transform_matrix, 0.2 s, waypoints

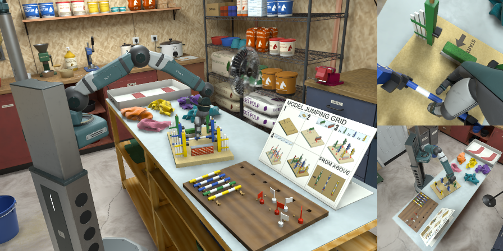R 448 -372 58, -61 -25 -76, 56 53 -63, 11, tips 15 28 124, 15 65 126, 7 43 73. Base. Camera -702 -1179 684, 74 55 -37, 57 -82 -7
matrix: -0.560 0.565 -0.606 0.448 0.808 0.535 -0.248 -0.372 0.184 -0.628 -0.756 0.058; gripper: 0.011; thumb: 0.015 0.028 0.124; index: 0.015 0.065 0.126; middle: 0.007 0.043 0.073
base: 0.000 0.000 0.000

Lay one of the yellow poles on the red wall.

matrix: -0.571 0.558 -0.603 0.454 0.800 0.542 -0.256 -0.365 0.184 -0.628 -0.756 0.074; thumb: 0.015 0.028 0.125; middle: 0.007 0.044 0.074
